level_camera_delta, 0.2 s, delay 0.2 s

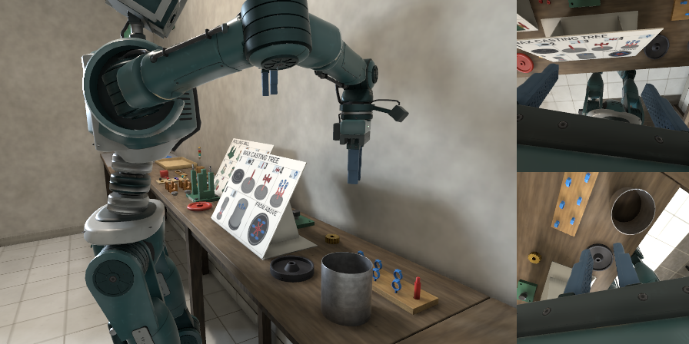R 201 151 710, -1 100 0, -40 0 -92, 28. L 36 -47 1084, 0 100 0, 18 0 -98, 110. Base. Camera 425, 0 19 98, 100 2 0

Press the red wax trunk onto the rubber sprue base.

R559578479500536499499 L500500500 B500500500
